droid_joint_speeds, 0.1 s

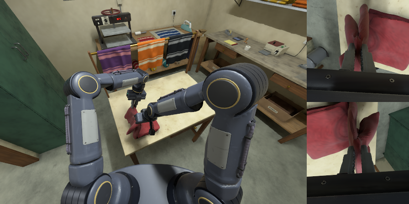R joints -40 39 -7 116 12 11 3, 401 82 996, 23 43 -87, -35 87 34, 11. L joints -6 55 19 72 -43 86 -118, 519 131 996, -22 28 -94, 36 -87 -34, 10. Torso joints 590. Base. Head 0 50. Camera 51 1 1600, 64 0 -77, 0 -100 0

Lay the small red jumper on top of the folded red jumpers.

[0.16, -0.02, 0.10, 0.02, -0.01, -0.02, -0.08, 0.94, -0.05, 0.09, -0.01, -0.11, 0.01, 0.09, 0.00, 0.94, -0.001, 0.000, 0.000, 0.00, 0.00, 0.00]
